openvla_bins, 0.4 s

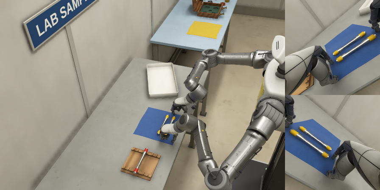R 229 123 1797, 4 75 66, -92 -23 31, 27, tips 14 21 134, 16 81 135, 7 47 80, -11 43 71. L 147 255 1653, 3 75 66, 92 24 -31, 26, tips 14 -21 134, 16 -80 135, 7 -47 80, -11 -43 71. Base. Camera 1305, -5 -75 -66

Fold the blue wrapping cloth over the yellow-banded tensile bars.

128 131 131 128 128 128 68 128 128 128 128 128 128 128 128 128 128 128 128 128 132 131 128 128 128 64 128 128 128 128 128 128 128 128 128 128 128 128 128 128 128
